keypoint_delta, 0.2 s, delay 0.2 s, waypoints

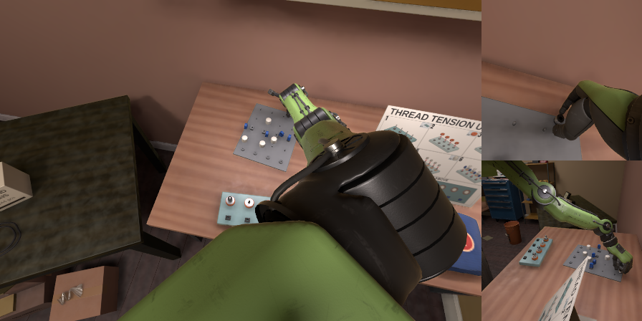R 223 760 645, -3 100 2, 62 0 79, 14, tips 15 27 125, 15 67 125, 7 44 74, -10 40 66. Base. Head -40 62. Camera 785, 0 88 47, 100 0 0

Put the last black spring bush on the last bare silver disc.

R500499500505501506496501494t500506500i500496500m500500499r500500500 B500500500 E504500
